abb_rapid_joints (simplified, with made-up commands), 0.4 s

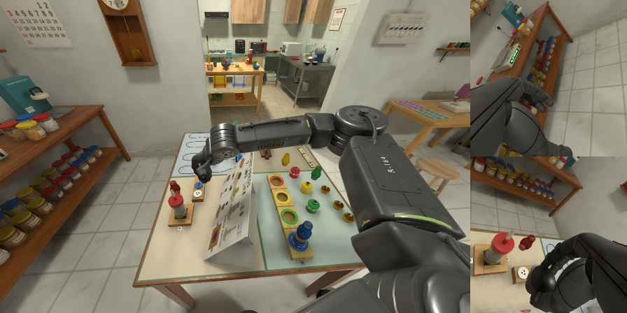R joints 99 40 -101 114 66 -58 54, 514 -56 291, 0 -1 -100, 87 49 -1, 30, tips 13 17 104, 20 60 105, 5 59 105, -9 36 47, -18 35 43. L joints 107 112 -96 128 66 -74 42, 366 481 318, 0 0 -100, -91 -41 0, 56, tips 13 -5 105, 20 -73 105, 5 -74 105, -8 -34 55, -18 -33 50. Torso joints 805. Base. Camera 133 -28 685, 72 -27 -65, -35 -94 0
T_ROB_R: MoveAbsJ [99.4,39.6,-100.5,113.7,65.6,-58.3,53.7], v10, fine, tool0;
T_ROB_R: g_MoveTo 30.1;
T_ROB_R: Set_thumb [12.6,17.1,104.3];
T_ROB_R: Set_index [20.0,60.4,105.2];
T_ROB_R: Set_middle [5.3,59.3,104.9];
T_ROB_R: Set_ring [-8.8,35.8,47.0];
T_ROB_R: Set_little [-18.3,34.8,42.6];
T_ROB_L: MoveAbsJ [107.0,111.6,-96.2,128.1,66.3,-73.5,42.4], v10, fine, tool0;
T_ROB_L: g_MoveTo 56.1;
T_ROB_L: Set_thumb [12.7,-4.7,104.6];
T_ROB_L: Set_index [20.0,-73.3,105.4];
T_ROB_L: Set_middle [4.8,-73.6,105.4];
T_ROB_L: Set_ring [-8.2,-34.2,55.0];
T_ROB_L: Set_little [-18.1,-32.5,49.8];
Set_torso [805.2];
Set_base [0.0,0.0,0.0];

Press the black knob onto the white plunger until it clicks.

T_ROB_R: MoveAbsJ [93.2,19.1,-101.7,93.0,61.4,-54.9,56.5], v300, fine, tool0;
T_ROB_R: g_MoveTo 15.3;
T_ROB_R: Set_thumb [15.6,45.0,94.8];
T_ROB_R: Set_index [18.1,45.7,101.1];
T_ROB_R: Set_middle [4.7,46.7,100.0];
T_ROB_R: Set_ring [-8.6,35.7,46.9];
T_ROB_R: Set_little [-18.0,34.8,42.6];
T_ROB_L: MoveAbsJ [107.2,111.6,-95.7,128.1,66.8,-74.0,42.2], v10, fine, tool0;
T_ROB_L: g_MoveTo 56.4;
T_ROB_L: Set_thumb [13.0,-4.1,104.6];
T_ROB_L: Set_index [20.0,-73.9,105.4];
T_ROB_L: Set_middle [4.8,-73.5,105.4];
T_ROB_L: Set_ring [-8.3,-34.2,54.5];
T_ROB_L: Set_little [-17.9,-32.5,50.0];
Set_torso [802.3];
Set_base [-0.1,0.0,0.0];
